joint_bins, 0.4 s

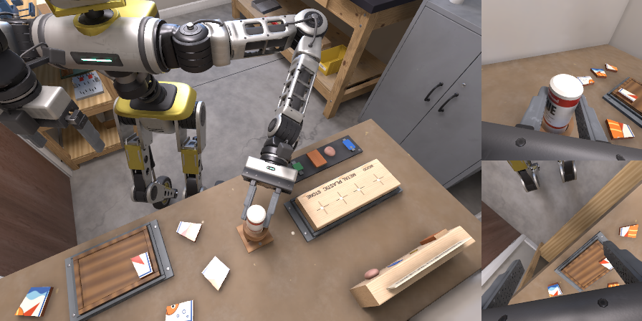R joints 119 10 -86 94 -61 96 -93, 340 32 243, 0 0 -100, 0 100 0, 110. L joints 90 114 -110 127 108 0 149, 409 402 115, 93 -24 -28, -25 -97 0, 37. Torso joints 391. Base. Camera 591 395 613, -54 -7 -84, -10 99 -1

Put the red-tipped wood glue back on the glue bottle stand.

128 128 128 128 128 128 128 255 134 129 123 127 127 126 127 62 128 128 128 128
